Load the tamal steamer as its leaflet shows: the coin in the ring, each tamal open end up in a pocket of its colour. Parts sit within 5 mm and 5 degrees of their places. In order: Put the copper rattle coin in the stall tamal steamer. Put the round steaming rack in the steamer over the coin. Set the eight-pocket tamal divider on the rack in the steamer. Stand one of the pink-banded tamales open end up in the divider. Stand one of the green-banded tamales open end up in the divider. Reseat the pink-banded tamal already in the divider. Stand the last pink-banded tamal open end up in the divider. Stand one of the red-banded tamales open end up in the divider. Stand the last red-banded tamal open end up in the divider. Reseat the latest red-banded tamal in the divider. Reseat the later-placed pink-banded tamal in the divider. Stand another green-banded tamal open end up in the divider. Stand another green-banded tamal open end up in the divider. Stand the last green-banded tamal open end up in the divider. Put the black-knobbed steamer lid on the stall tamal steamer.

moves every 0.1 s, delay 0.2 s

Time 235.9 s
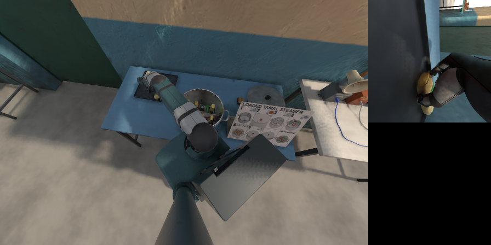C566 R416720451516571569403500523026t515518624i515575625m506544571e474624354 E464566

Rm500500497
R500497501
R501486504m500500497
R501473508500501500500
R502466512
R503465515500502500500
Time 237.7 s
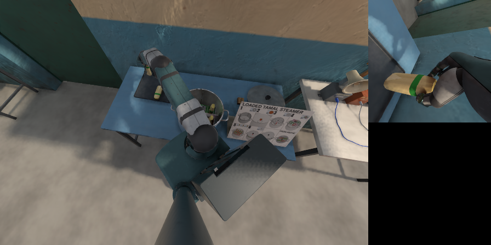C566 R426684461522583551409499542025t515519624i515574625m506544565e480598357 E464566

R517482483488515508500
R517483483489515508500
R517484484490515508500
R516484484491515508500
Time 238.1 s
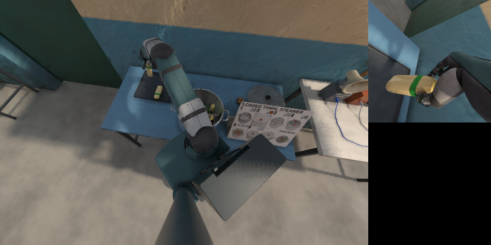C566 R432677454521592533419498558025t515519624i515574625m506544565e484584354 E464566

R515484484492516509500
R515484485492516509500
R515485485493516509500
R515486485494516510500
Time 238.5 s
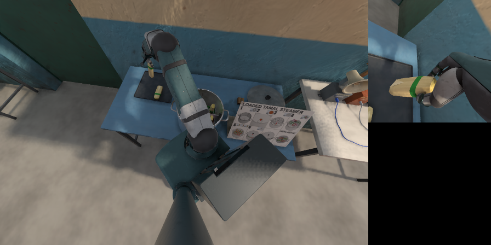C566 R439670445513598515436497576025t515519624i515574625m506544565e488573350 E464566

R516486485495516510500
R516486484495516510500
R515486484495516510500
R515486484496516511500
